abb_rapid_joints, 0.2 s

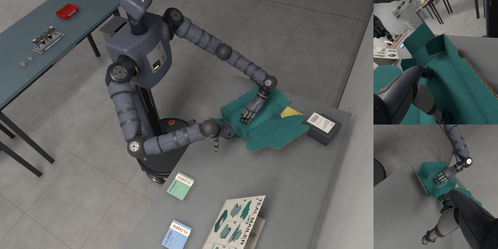R joints 58 41 -54 92 84 -75 -51, 558 -160 157, 16 -10 -98, 5 99 -9, 71, tips 15 -12 123, 15 104 124, 6 44 74, -10 40 66, -22 39 60. L joints 53 17 -45 45 82 -89 -98, 582 143 13, 0 -2 -100, 36 93 -2, 96, tips 15 17 120, 21 -110 121, 3 -110 123, -12 -111 119, -28 -109 99. Torso joints 748. Base. Camera 837 -761 1255, -36 45 -82, 86 51 -10
T_ROB_R: MoveAbsJ [57.6,41.0,-54.1,91.9,84.0,-75.1,-50.7], vmax, fine, tool0;
T_ROB_R: g_MoveTo 71.1;
T_ROB_R: Set_thumb [14.8,-12.1,123.0];
T_ROB_R: Set_index [15.0,104.2,124.2];
T_ROB_R: Set_middle [5.9,43.8,74.3];
T_ROB_R: Set_ring [-9.5,40.0,66.5];
T_ROB_R: Set_little [-21.5,39.2,59.5];
T_ROB_L: MoveAbsJ [53.4,17.2,-45.5,44.9,82.5,-88.5,-97.5], vmax, fine, tool0;
T_ROB_L: g_MoveTo 96.0;
T_ROB_L: Set_thumb [14.8,17.4,120.3];
T_ROB_L: Set_index [20.9,-110.4,121.4];
T_ROB_L: Set_middle [3.4,-109.6,122.6];
T_ROB_L: Set_ring [-12.3,-111.5,119.3];
T_ROB_L: Set_little [-27.8,-109.2,98.9];
Set_torso [747.7];
Set_base [0.0,0.0,0.0];

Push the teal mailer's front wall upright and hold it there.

T_ROB_R: MoveAbsJ [57.7,40.9,-54.1,91.5,84.1,-75.2,-50.9], vmax, fine, tool0;
T_ROB_R: Set_thumb [14.8,-11.3,123.5];
T_ROB_R: Set_index [15.5,105.6,124.3];
T_ROB_R: Set_middle [5.8,43.5,74.9];
T_ROB_R: Set_ring [-9.5,40.0,66.6];
T_ROB_R: Set_little [-21.3,39.3,59.3];
T_ROB_L: MoveAbsJ [49.1,18.8,-45.6,54.4,80.6,-85.1,-88.1], vmax, fine, tool0;
T_ROB_L: Set_thumb [15.2,17.3,120.5];
T_ROB_L: Set_index [21.2,-109.9,122.0];
T_ROB_L: Set_middle [2.2,-112.1,123.6];
T_ROB_L: Set_ring [-12.2,-111.4,119.3];
T_ROB_L: Set_little [-27.7,-109.5,99.1];
